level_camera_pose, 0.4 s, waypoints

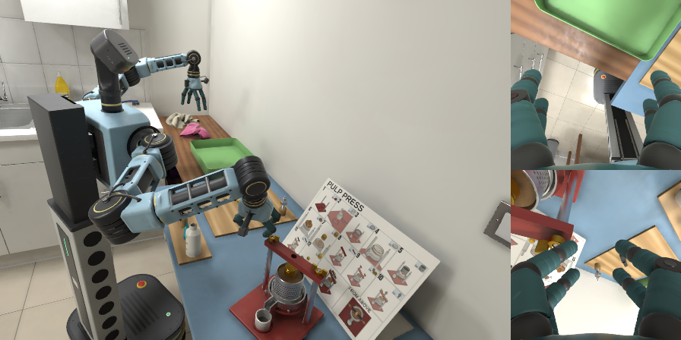R 53 480 631, 15 89 42, -94 0 34, 39, tips 18 -27 131, 19 28 131, -19 28 131, -19 -27 131. L -273 376 1424, 0 100 0, 75 0 -66, 112, tips 19 66 131, 19 -66 131, -19 -66 131, -19 66 131. Base. Camera 1508, 4 45 89, 100 -10 0
R513620408515589542406500534039t500500500i500500500m500500500r500500500 L432594606500600500575500434112t500500500i500500500m500500500r500500500 B500500500

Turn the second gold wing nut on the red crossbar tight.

R514620411515589543406500533039m500501500
